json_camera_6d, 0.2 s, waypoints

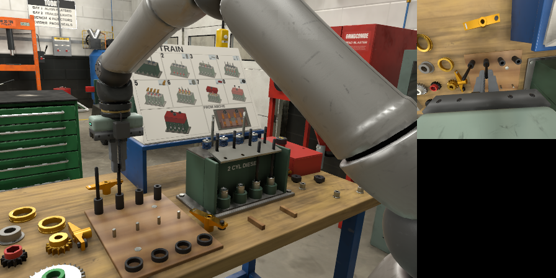R -212 64 729, -3 97 26, 83 -11 54, 7. Base. Camera 366, 4 -97 -26
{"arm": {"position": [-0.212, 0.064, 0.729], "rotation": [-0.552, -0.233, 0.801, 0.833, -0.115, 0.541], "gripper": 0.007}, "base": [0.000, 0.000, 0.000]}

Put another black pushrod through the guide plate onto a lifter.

{"arm": {"position": [-0.212, 0.052, 0.726], "rotation": [-0.552, -0.233, 0.801, 0.833, -0.115, 0.541], "gripper": 0.000}, "base": [0.000, 0.000, 0.000]}
